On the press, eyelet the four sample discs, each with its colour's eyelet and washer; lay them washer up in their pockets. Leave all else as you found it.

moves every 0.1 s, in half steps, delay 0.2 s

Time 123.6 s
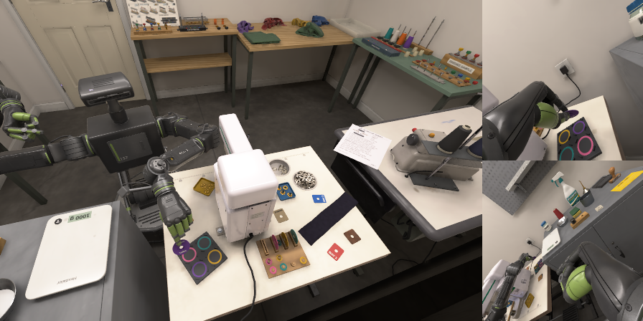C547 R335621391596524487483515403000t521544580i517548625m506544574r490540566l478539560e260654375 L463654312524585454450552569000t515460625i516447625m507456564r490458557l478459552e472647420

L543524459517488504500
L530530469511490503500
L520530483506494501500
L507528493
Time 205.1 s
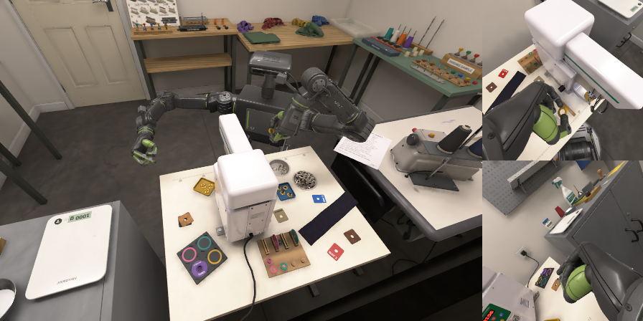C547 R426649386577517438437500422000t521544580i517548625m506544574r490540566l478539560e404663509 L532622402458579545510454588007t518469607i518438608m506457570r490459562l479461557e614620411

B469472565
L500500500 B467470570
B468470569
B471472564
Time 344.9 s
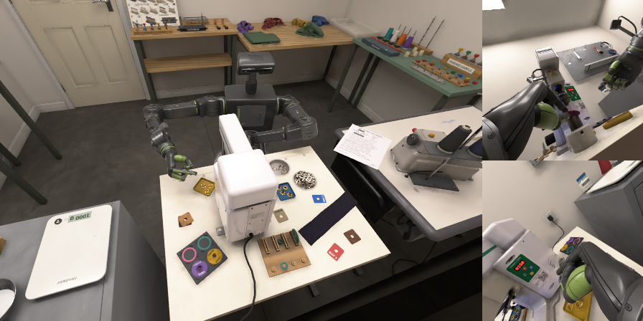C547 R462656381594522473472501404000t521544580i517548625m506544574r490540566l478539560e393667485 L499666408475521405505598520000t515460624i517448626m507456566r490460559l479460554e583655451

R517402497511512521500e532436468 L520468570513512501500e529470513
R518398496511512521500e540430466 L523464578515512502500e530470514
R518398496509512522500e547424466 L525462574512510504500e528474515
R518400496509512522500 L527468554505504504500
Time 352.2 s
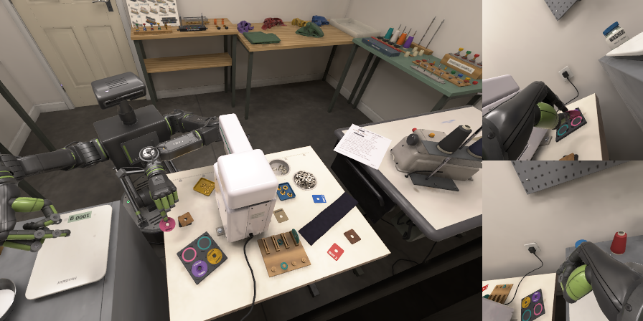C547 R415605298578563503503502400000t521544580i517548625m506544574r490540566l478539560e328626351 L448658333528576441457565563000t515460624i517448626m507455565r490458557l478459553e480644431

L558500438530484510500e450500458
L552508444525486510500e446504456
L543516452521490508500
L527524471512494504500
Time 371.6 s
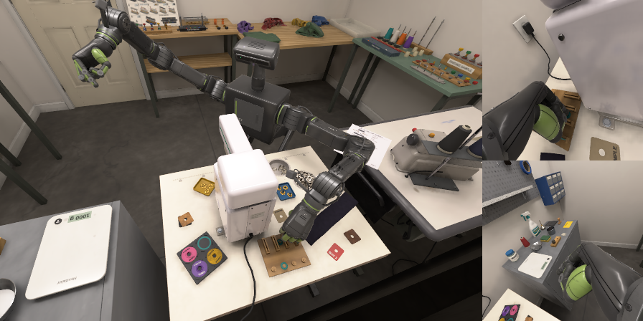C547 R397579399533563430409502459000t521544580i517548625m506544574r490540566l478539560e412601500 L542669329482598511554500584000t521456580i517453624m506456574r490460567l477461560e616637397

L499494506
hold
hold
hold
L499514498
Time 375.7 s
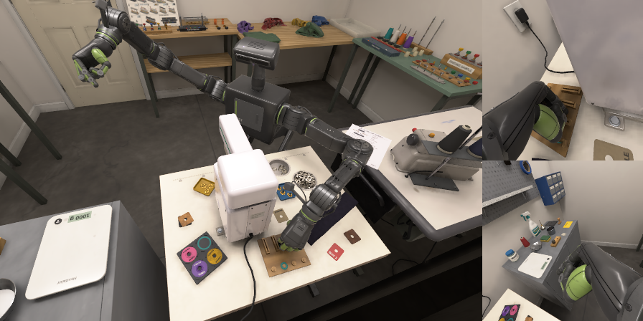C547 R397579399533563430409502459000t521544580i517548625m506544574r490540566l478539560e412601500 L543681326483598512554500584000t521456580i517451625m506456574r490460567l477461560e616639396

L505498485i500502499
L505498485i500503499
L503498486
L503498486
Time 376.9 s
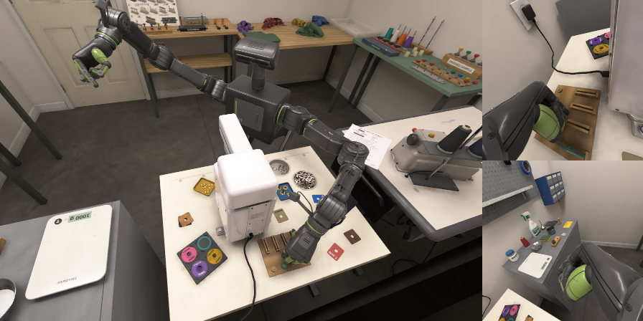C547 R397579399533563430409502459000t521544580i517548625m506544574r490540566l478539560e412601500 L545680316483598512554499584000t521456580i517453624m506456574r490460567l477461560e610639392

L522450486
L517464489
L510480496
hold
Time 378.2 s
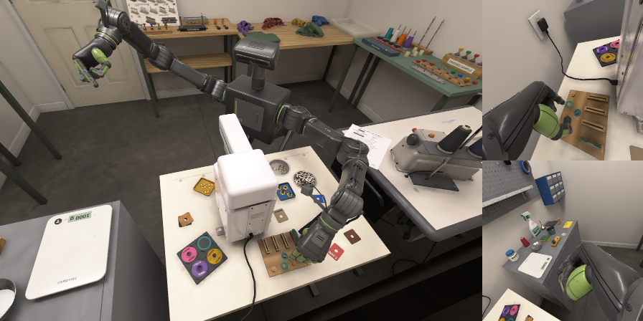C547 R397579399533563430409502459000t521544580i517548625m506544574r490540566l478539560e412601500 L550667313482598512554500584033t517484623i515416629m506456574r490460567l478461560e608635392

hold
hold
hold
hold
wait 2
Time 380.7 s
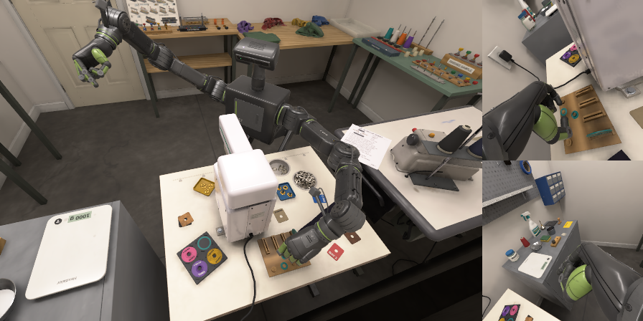C547 R397579399533563430409502459000t521544580i517548625m506544574r490540566l478539560e413601500 L546669314495600505591503541014t517474606i517434608m506456574r490460566l478461560e598636387

L495500503496520498500
L497500502496516498500
L497498502496512498500
L498498504497508499500
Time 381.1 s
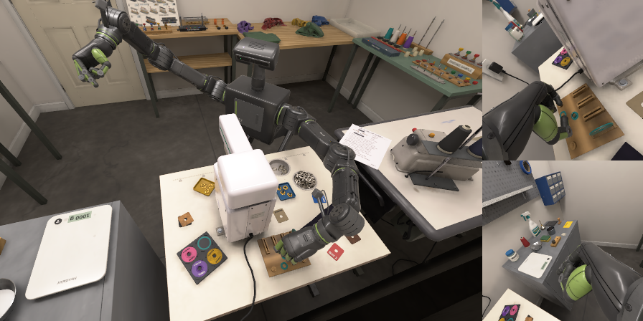C547 R397579399533563430409502459000t521544580i517548625m506544574r490540566l478539560e413601500 L545670314497600502597502526013t517473606i518434607m506457574r490460566l478461560e593636385

L499498503
hold
hold
hold
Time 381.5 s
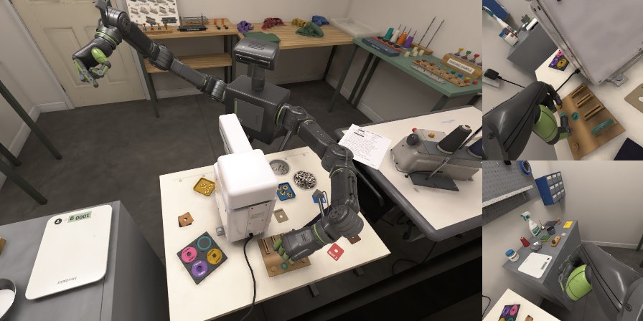C547 R397579399533563430409502459000t521544580i517548625m506544574r490540566l478539560e413601500 L545670314498600500598502519013t517473606i518434607m506456575r490460566l478461560e592636384

L499508503
L498530501
L500548500
L500558500
L499554503
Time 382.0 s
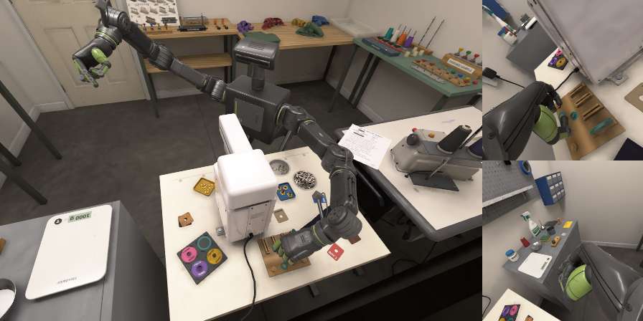C547 R397579399533563430409502459000t521544580i517548625m506544574r490540566l478539560e413601500 L545673314498600500598502520013t517473606i518434607m506456575r490460566l478461560e592638384

L499542503
L499524503
L499510503
hold
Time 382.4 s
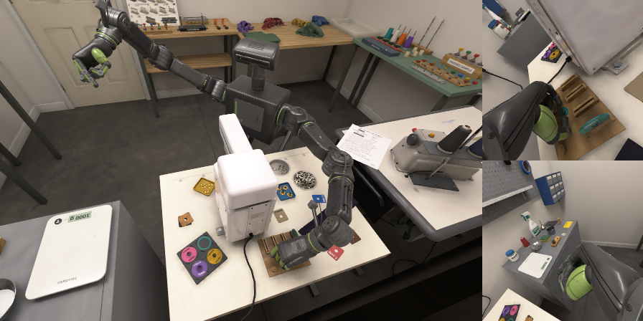C547 R397579399533563430409502459000t521544580i517548625m506544574r490540566l478539560e413601500 L545685314498600500598501519013t517473606i518434607m506456575r490460566l478461560e594644385

L501504502i500500501
L501502502
Lt501501501
Lt501496501i500504501
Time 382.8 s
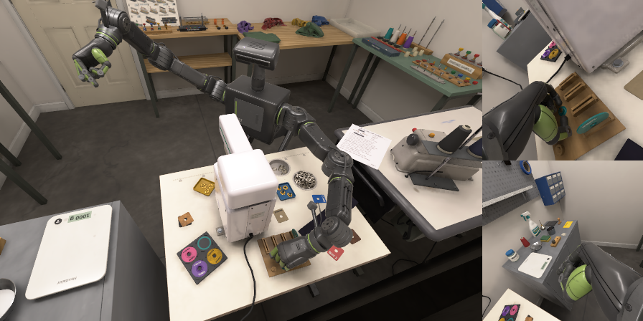C547 R397579399533563430409502459000t521544580i517548625m506544574r490540566l478539560e413601500 L545685314498600500598502520012t517472606i518434607m506456575r490460566l478461560e595644385

hold
L501500502i500504500
Lt500497500i500505500
hold
Lt500502500i500501500
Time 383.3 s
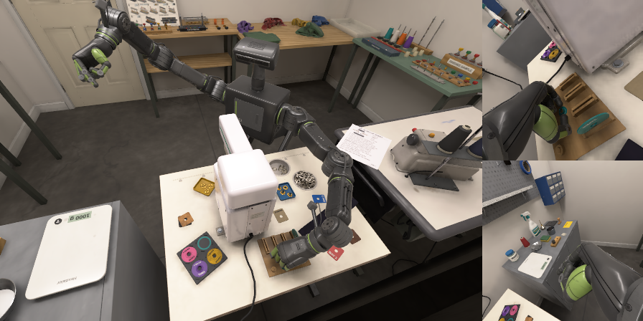C547 R397579399533563430409502459000t521544580i517548625m506544574r490540566l478539560e413601500 L545685314498600500598502520008t518469606i518437608m506457575r490460566l478461560e594644385

Lt500500499i500501499m500500498r500500498l501499498
Lm500500497r500500497
Lt500498499i500502499m500500497r500500497l501500497
Lt500498500i500502500m500500497r500500497l500500498
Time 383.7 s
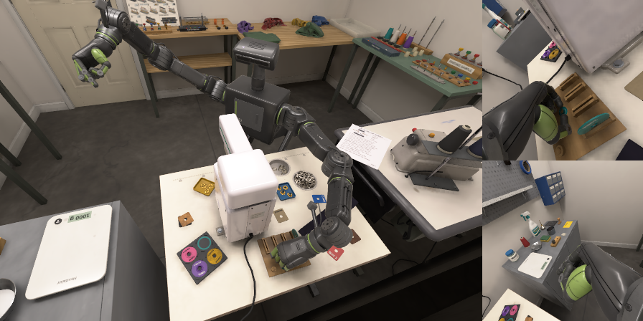C547 R397580399533563430409502459000t521544580i517548625m506544574r490540566l478539560e413601500 L544685313498600500598502520007t518470606i518439607m506457574r490460565l478461559e594644384

hold
Lm500500497r500499498l500499499
hold
L501492502
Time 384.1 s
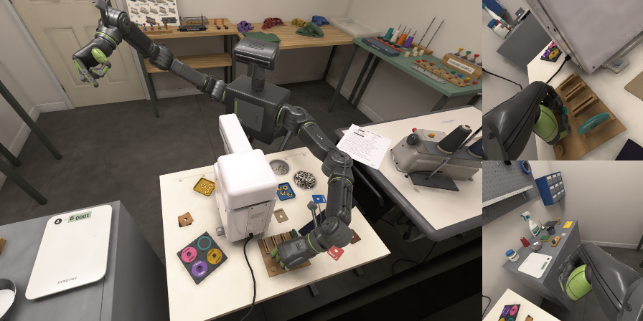C547 R397579399533563430409502459000t521544580i517548625m506544574r490540566l478539560e413601500 L545685314498600500598502520007t518469606i518438608m506456570r490460562l478461556e594644385

L501474502
L499454503
L499440503
L497436502
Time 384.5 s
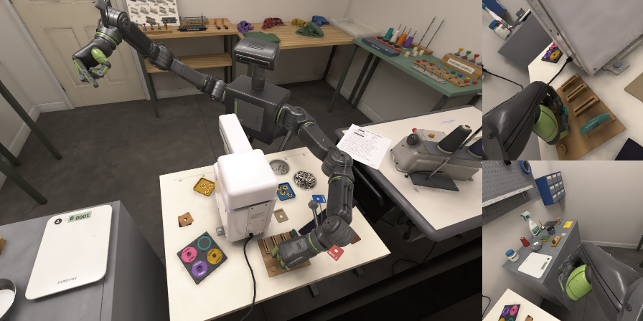C547 R397580399533563430409502459000t521544580i517548625m506544574r490540566l478539560e413601500 L545682313498600500598502520007t518469607i518438608m506456568r490459561l478460555e594643384

L493434504503498501500
L483432506505490504500
L466426510510482508500
L455420514514478510500e477464500
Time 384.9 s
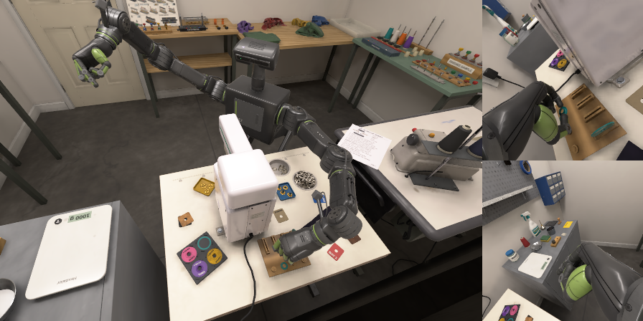C547 R397579399533563430409502459000t521544580i517548625m506544574r490540566l478539560e413601500 L544669314497600502598502521007t518469607i518438608m506456568r490459561l478460555e591638384

L448416516515476512500e475460501
L448418516516476514500e477464505
L448418516516476514500
L455422514513476513500
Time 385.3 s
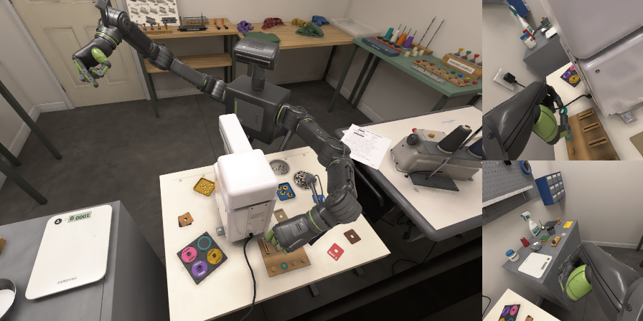C547 R397579399533563430409502459000t521544580i517548625m506544574r490540566l478539560e413601500 L533652317488599510592508538007t518469607i518438608m506456568r490459561l478460555e587630384

L457426515512478511500
L465440512511482510500
L475458509507488507500
L484474505503492505500
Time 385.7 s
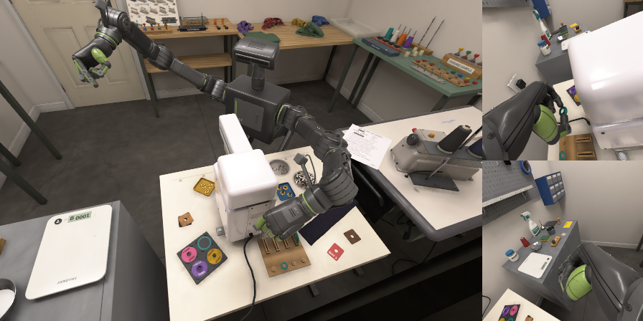C547 R397579399533563430409502459000t521544580i517548625m506544574r490540566l478539560e412601501 L523636319476596517584511554007t518469607i518438608m506456568r490459561l478460555e581623385

hold
hold
hold
hold
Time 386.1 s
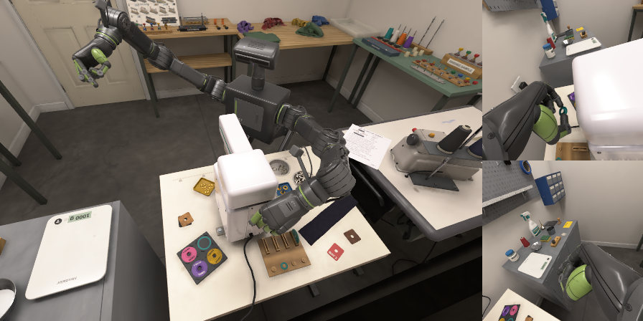C547 R397579399533563430409502459000t521544580i517548625m506544574r490540566l478539560e412601501 L520631320472594518581512558007t518469607i518438608m506456568r490459561l478460555e579621385

hold
L502500503
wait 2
L501498502
hold
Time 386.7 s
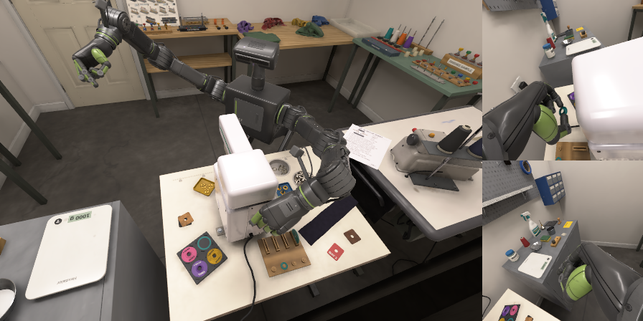C547 R397579399533563430409502459000t521544580i517548625m506544574r490540566l478539560e412601501 L520632320472594518581512558007t518469607i518438608m506456568r490459561l478460555e580621385

B500500501
B497499507
B493496518
L502496503500500500500 B488493532
B483491544
B479489555
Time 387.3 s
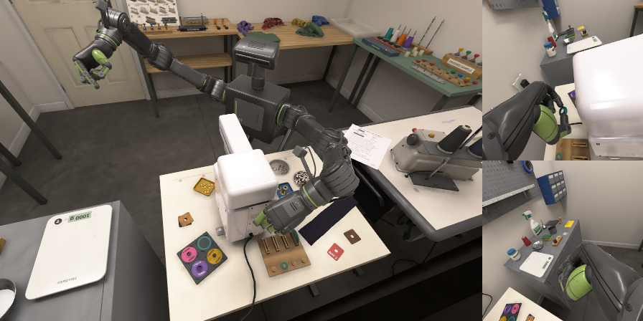C547 R399580397534563431410502457000t521544580i517548625m506544574r490540566l478539560e412601499 L524632321472594518579512560007t518469607i518438608m506456568r490459561l478460555e583621388

B476487563
B474486570
B473485574
B472485574
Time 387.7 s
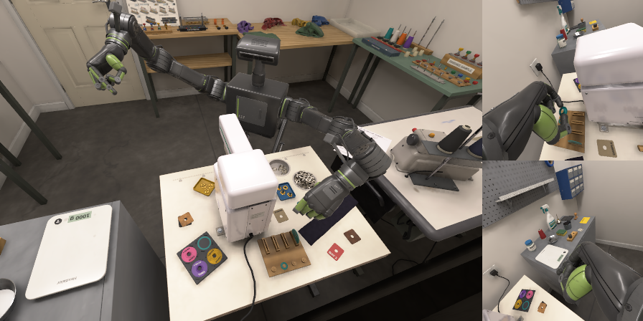C547 R417579389545563437418502443000t521544580i517548625m506544574r490540566l478539560e413601491 L552632333470594513569512572007t518469607i518438608m506456568r490459561l478460555e599621408

B472485573
B474485571
B477487564
B479489557
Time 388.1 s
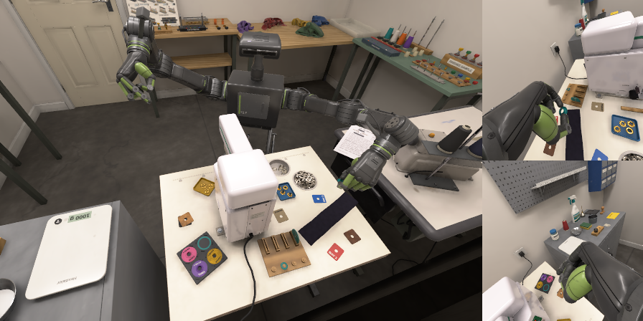C547 R444579380558563448432502426000t521544580i517548625m506544574r490540566l478539560e418601479 L588632357467594506551512585007t518469607i518438608m506456568r490459561l478460555e617621440

L498498501 B482491546
B487493535
B492496522
hold
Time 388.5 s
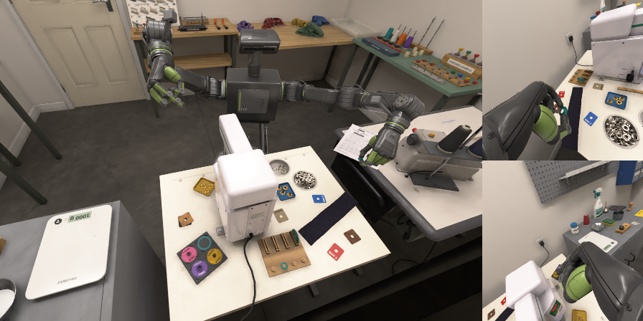C547 R465579378566563459446502416000t521544580i517548625m506544574r490540566l478539560e422601471 L611632380467594500535512593007t518469607i518438608m506456568r490459561l478460555e625621467

hold
hold
hold
hold
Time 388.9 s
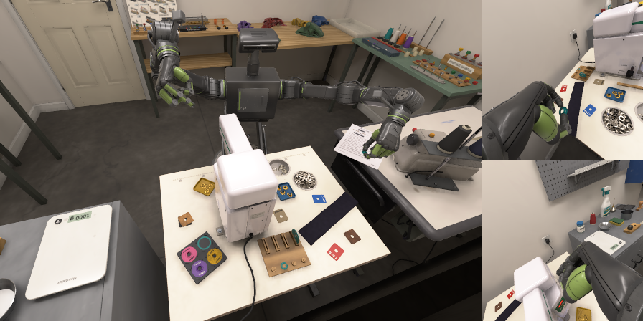C547 R470579378568563462449502414000t521544580i517548625m506544574r490540566l478539560e424601469 L616632386467594499532512594007t518469607i518438608m506456568r490459561l478460555e626621473

Li501503498
hold
hold
hold
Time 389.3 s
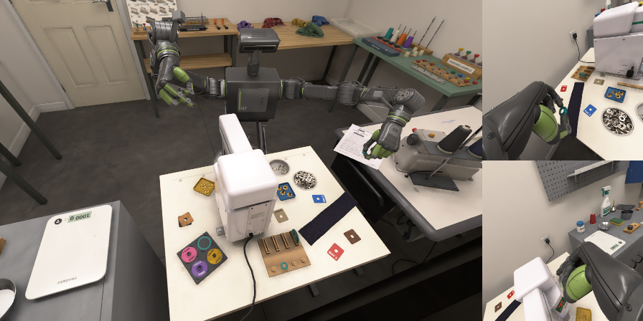C547 R470579378568563462450502414000t521544580i517548625m506544574r490540566l478539560e423601470 L616632386467594499532512594007t518469607i518438608m506456568r490459561l478460555e626621473

R499506503e500508500 L499506503e499508498
R499520503e500524500 L499520503e499524498
R499536503e499538498 L499536503e500538500
R499548503e496546500 L499548503e504546502
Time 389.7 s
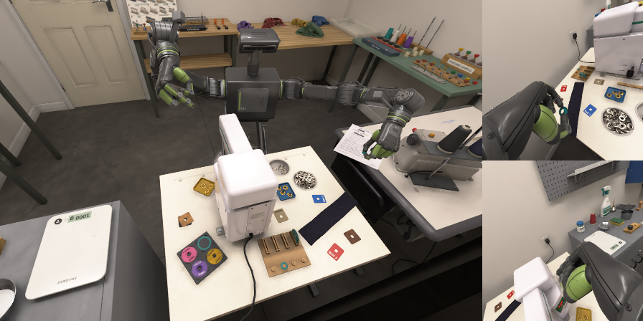C547 R470580378568563462450502414000t521544580i517548625m506544574r490540566l478539560e423601470 L616632386467594499532512594007t518469607i518439607m506456568r490459561l478460555e626622473

R498552501e493550500 L499552503e507550503
R499544503e497546499 L499544503e503546501
R499538503e500540500 L498538501e499542498
R499536503e503538501 L498536501e496540498
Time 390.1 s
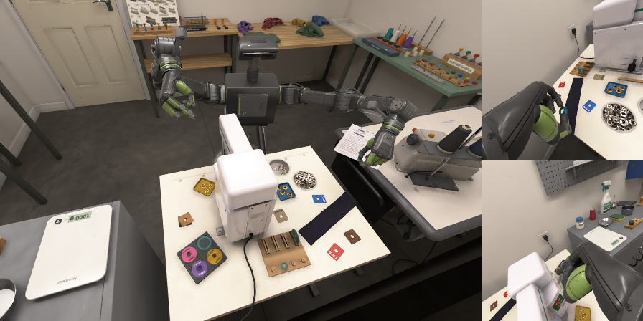C547 R470590378568563462449502414000t521544580i517548625m506544574r490540566l478539560e422611470 L616643386467594499532512594007t518469607i518439607m506456568r490459561l478460555e628632474

R499538503e502540499 L499538503e497540499
R499538503e502542499 L499538503e499540498
R499534503e503540498 L499534503e496538498
R498524501e511532498 L498524501e490532495
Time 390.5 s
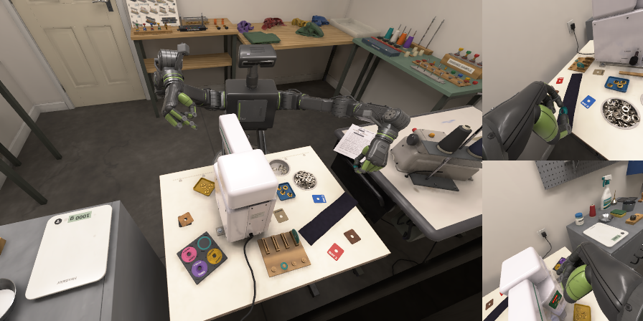C547 R470599378568563462449502414000t521544580i517548625m506544574r490540566l478539560e422620470 L616652386467594499532512594007t518469607i518439607m506456568r490459561l478460555e627641474

Re509516499
R499500503
L499496503
hold
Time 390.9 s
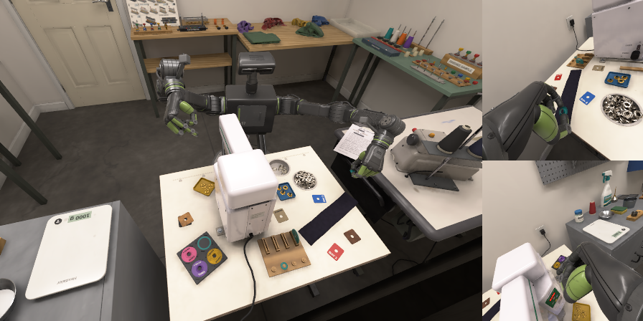C547 R470605378568563462449502414000t521544580i517548625m506544574r490540566l478539560e424626470 L616657386467594499532512594007t518469607i518439607m506456568r490459561l478460555e626647473

hold
R497516502498498497500 L483502506499496503500
R493536504495496492500 L460504511501494506500
R489558505493492485500 L434506520502490511500
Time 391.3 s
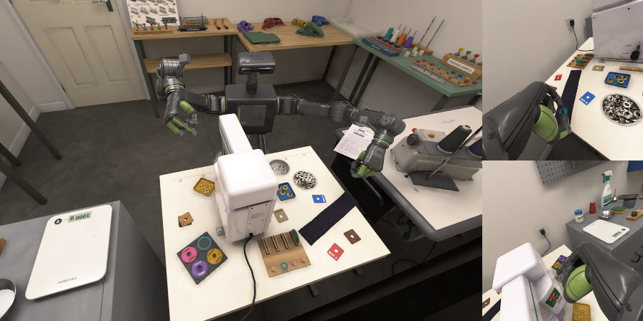C547 R470605378568563462450502414000t521544580i517548625m506544574r490540566l478539560e423626470 L616657386467594499532512594007t518469607i518439607m506456568r490459561l478460555e626647474

R484578505491490482500 L414506525502486515500
R484590508491488478500 L405508529503484517500
R485592510491486478500e435578531 L402508528503484517500e521504527
R484594508489486479500e444574535 L402510528503486517500e514496522
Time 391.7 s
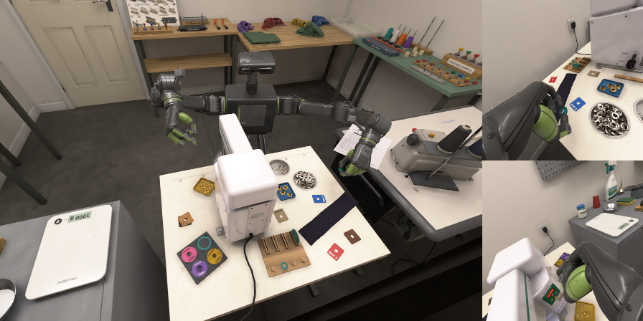C547 R468617379575555463454502411000t521544580i517548625m506544574r490540566l478539560e412637472 L603658389460592497524513596007t518469607i518439607m506456568r490459561l478460555e634651480

R483596506489488479500e453572534 L400510529503484517500
R484596505491488478500 L402510528503484517500
R485596507491488478500 L402508528503484517500
R487586506489488479500 L404508527503484517500
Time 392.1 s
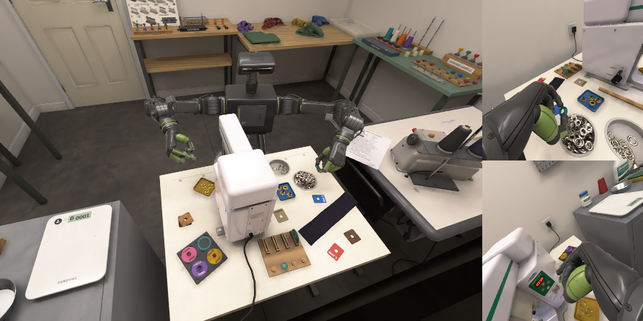C547 R465637380586538467463502407000t521544580i517548625m506544574r490540566l478539560e399654479 L581660394450586494511513599007t518469607i518439607m506456568r490459561l478460555e637650485

R489576505491488482500 L402508528503484517500
R490556504493492488500 L402510528503484517500
R495536503495496492500 L402510528503484517500e472470482
R498516504 L405510529503482517500
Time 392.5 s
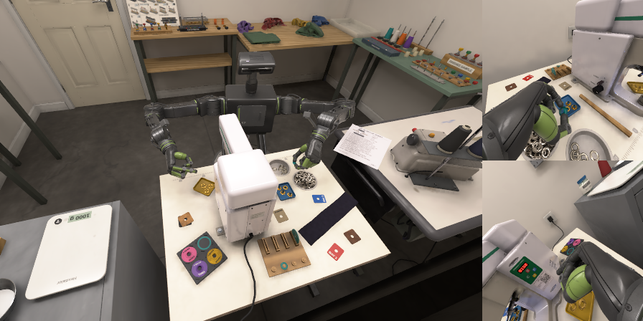C547 R462656381594522473473501404000t521544580i517548625m506544574r490540566l478539560e393667485 L559662399441580489497512599007t518469607i518439607m506456568r490459561l478460555e636648484

L405508529504482518500i500502500
L404508527504484518500
L405510526503484517500
L408510522502484515500e436480458
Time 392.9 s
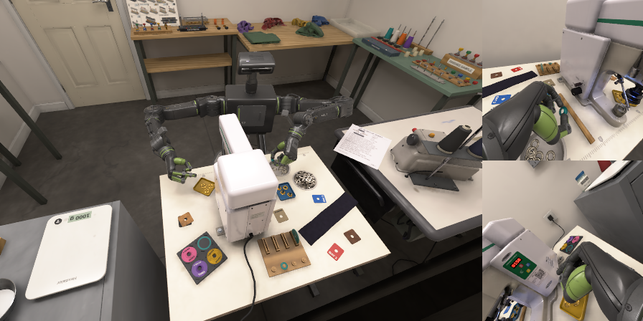C547 R461661381595517475474500403000t521544580i517548625m506544574r490540566l478539560e393670486 L537664404433572483484508598007t518469607i518439608m506456568r490459561l478460555e629642479

L413508519502486515500e432480460
L424506510502490511500e435488463
L435506498e442494468
L453504492499498503500
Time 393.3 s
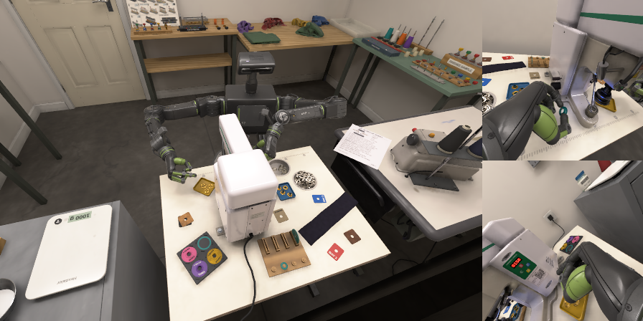C547 R461661381595517475474500403000t521544580i517548625m506544574r490540566l478539560e393670486 L516666408428565477473504596007t518469607i518438608m506456568r490459561l478460555e616638469

L467502492
L483502496
hold
L501498502
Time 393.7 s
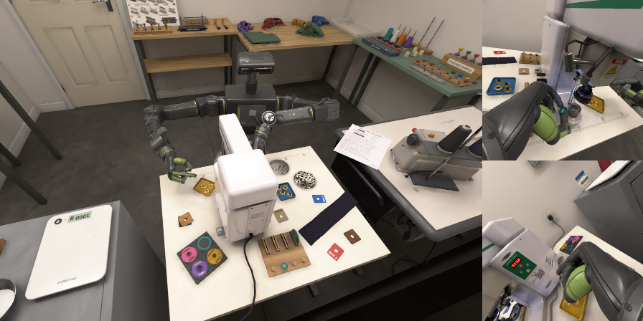C547 R461661381595518475474500403000t521544580i517548625m506544574r490540566l478539560e393670486 L504668407427563475470503595007t518469607i518438608m506456568r490459561l478460555e605637464

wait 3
L503498501
hold
hold
L504496502
hold
hold
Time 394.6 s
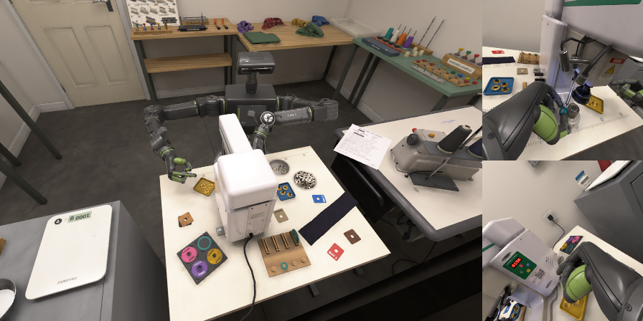C547 R461661381595518475474500403000t521544580i517548625m506544574r490540566l478539560e393670486 L503668407426563475470503595007t518469607i518438608m506456568r490459561l478460555e605638463

L485498491
L471498480
L465500477
L468502480e462498488
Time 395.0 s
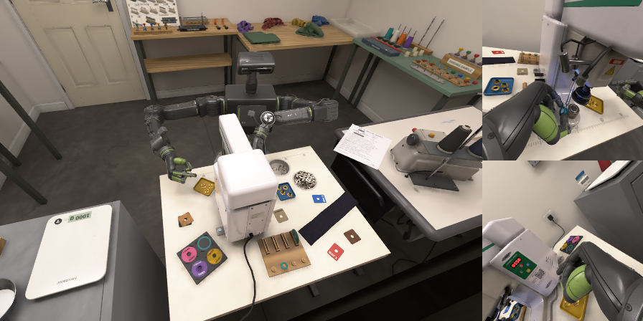C547 R461661381595518475474500403000t521544580i517548625m506544574r490540566l478539560e393670486 L503667406426563475470503595007t518469607i518438608m506456568r490459561l478460555e604638463

L478506488
L490506495
L499504498
hold
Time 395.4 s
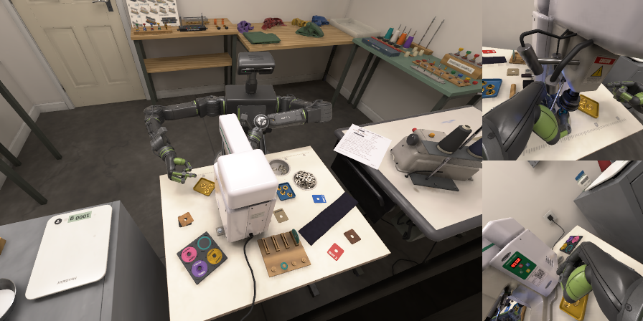C547 R461661381595517475474500403000t521544580i517548625m506544574r490540566l478539560e393670486 L496669401427563475471503596007t518469607i518438608m506456568r490459561l478460555e596638460

L501498502
hold
hold
Lt500500499i500501500
Lt500501500i500499500
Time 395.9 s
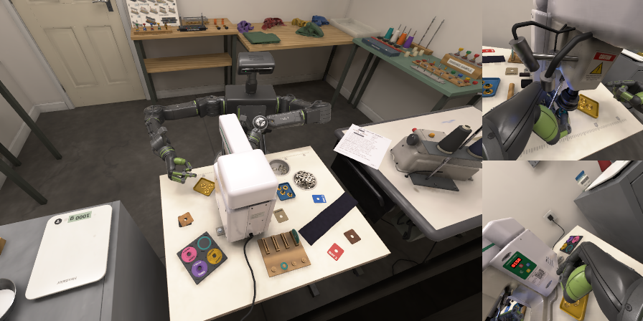C547 R461661381595518475474500403000t521544580i517548625m506544574r490540566l478539560e393670486 L495669401426563475470503595007t518469607i518438608m506456568r490459561l478460555e596639459

Lt500504500i500497500
Lt500505502i500495500
Lt500503500m500500502r500500502l500500501
Lm500500504l500501502
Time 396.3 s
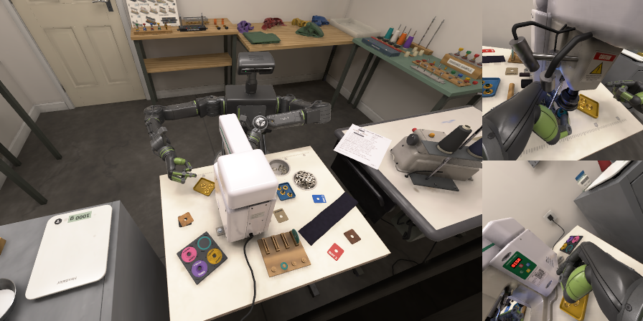C547 R461661381595518475474500403000t521544580i517548625m506544574r490540566l478539560e393670486 L495669401426563475470503595010t518471606i518437608m506456568r490459561l478460555e596639459

Li499499499m500500505l501501503
L504496502r500500502
L509492504m500500502r500500502l500500502
L519486507r500500502
